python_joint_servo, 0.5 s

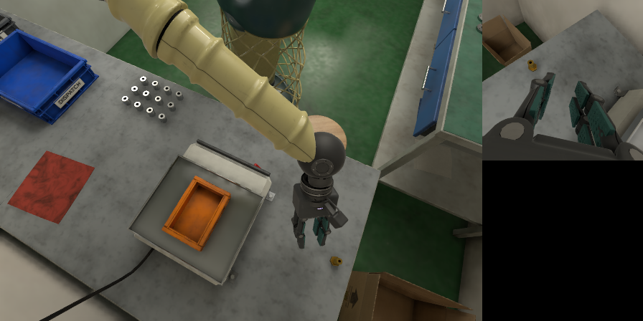R joints 119 36 45 94 79 49 73, 931 -258 142, 53 -9 -84, -18 -98 -1, 37. Torso joints 596. Camera 936 -433 732, -38 12 -92, 31 95 0
arm.servo_j([2.077, 0.634, 0.793, 1.633, 1.383, 0.851, 1.270])
arm.gripper.move(0.037)
torso.move(0.596)

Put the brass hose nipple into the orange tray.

arm.servo_j([1.985, 0.542, 0.852, 1.519, 1.455, 0.744, 1.042])
